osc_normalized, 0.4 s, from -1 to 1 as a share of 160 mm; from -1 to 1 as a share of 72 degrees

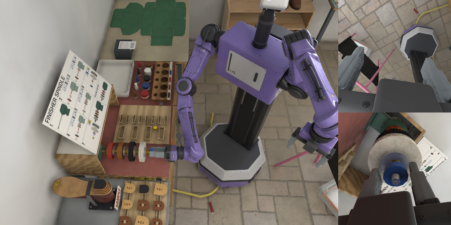R 642 -135 97, 65 -76 0, 56 48 67, 46. L 423 413 492, 0 0 -100, 0 -100 0, 94. Camera 1018 397 1347, -40 -42 -82, -69 73 -4

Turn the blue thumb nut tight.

[0.005, 0.004, 0.000, -0.386, 0.453, -0.003, 0.01, 0.000, 0.001, 0.000, 0.000, 0.000, 0.000, -1.00]
